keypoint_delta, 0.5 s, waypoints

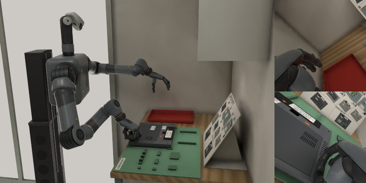R -42 630 1489, -1 100 1, 95 1 -30, 4, tips 16 31 108, 25 57 109, 6 45 64, -13 42 57. L 153 451 1958, 19 98 6, -98 18 3, 85, tips 17 4 124, 28 -97 125, 6 -98 125, -17 -97 121. Base. Camera 666, -1 23 97, 100 3 0

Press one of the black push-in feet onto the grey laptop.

R500508500505500499496500502t505520489i499481487m500500501r500500500 L500500500505499499496501499t501500500i500499500m500500500r499499500 B500500500
